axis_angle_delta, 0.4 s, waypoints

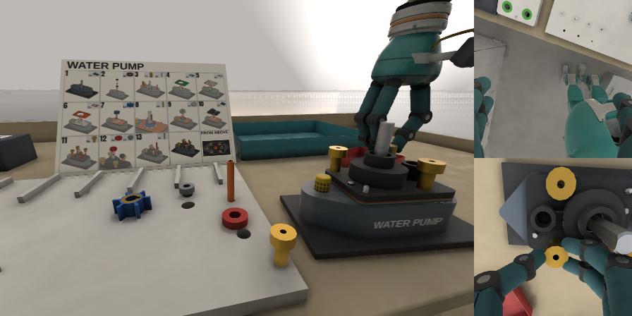R 345 -400 111, -1 -1 -100, 29 96 -1, 15, tips 0 -15 144, 12 17 146, -12 17 146. L 344 275 398, 0 0 -100, 0 -100 0, 126, tips 0 75 145, 12 -74 147, -12 -74 147. Base. Head -29 18. Camera 190 -45 188, 83 -45 -31, -48 -88 0

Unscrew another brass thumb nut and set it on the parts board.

right position: -0.2 0.3 0.0; rotation: 0.00 0.00 -1.00 21.3; gripper: 2.0; thumb: 0.0 -0.2 0.0; index: 0.0 0.2 0.0; middle: 0.0 0.3 0.0
left position: 0.0 0.0 0.0
base: 0.0 0.0 0.0
head: 0.2 -0.1
